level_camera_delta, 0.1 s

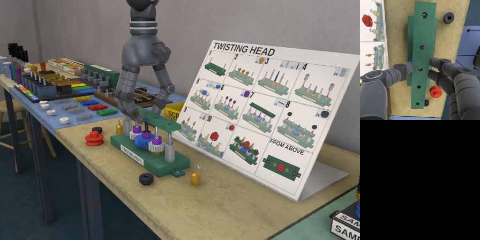R -78 222 739, 1 100 -1, -80 0 -60, 28, tips 0 -25 175, 15 26 177, -15 26 177. Base. Camera 334, 0 31 95, 100 0 0

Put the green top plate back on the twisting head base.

R501504499500500500485t500524490i500480493m500479493 B500500500
